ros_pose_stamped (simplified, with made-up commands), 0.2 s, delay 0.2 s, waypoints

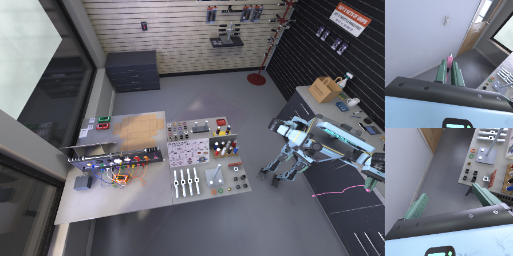R 478 -183 477, 63 -20 -75, -31 -95 -1, 108. L 490 175 653, 90 0 -44, 1 -100 1, 12. Base. Camera 1327 -609 1642, -49 -29 -82, -56 83 3
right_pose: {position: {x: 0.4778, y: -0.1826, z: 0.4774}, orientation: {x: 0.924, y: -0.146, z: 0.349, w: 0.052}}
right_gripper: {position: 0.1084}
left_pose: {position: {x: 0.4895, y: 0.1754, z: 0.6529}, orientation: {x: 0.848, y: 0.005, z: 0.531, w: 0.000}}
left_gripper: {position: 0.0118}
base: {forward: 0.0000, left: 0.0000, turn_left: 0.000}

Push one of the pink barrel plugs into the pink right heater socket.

right_pose: {position: {x: 0.4773, y: -0.1816, z: 0.4777}, orientation: {x: 0.924, y: -0.149, z: 0.349, w: 0.053}}
left_pose: {position: {x: 0.4894, y: 0.1756, z: 0.6529}, orientation: {x: 0.848, y: 0.007, z: 0.530, w: -0.003}}
left_gripper: {position: 0.0003}
base: {forward: 0.0071, left: 0.0063, turn_left: -0.014}
